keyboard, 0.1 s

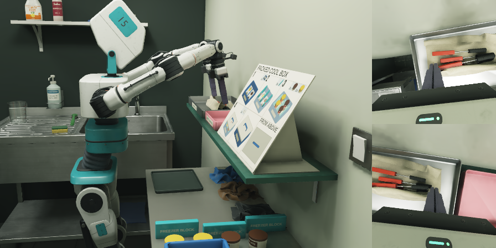R 190 290 1645, 23 97 3, 14 0 -99, 2. L 157 291 1877, 20 98 3, 14 0 -99, 2. Base. Camera 673, 0 24 97, 100 -1 0

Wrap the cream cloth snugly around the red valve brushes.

R> a7 r1 s1 j1 x2 L> a8 s1 j1 x1
